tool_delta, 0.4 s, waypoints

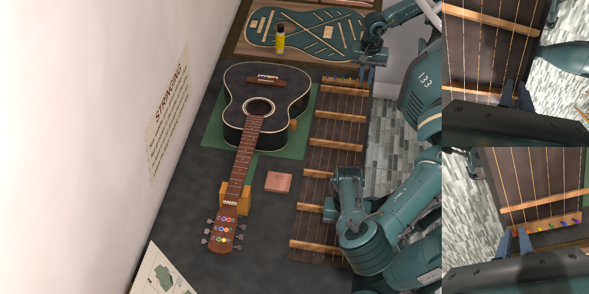R 439 1349 1741, -2 100 -1, -97 -2 23, 15. L 287 1348 1090, 6 100 -1, 97 -6 -23, 12. Base. Camera 2086, -1 69 73, 100 2 0

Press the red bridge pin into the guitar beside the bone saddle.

R500500500500500500485 L500500500500499501488 B500500500
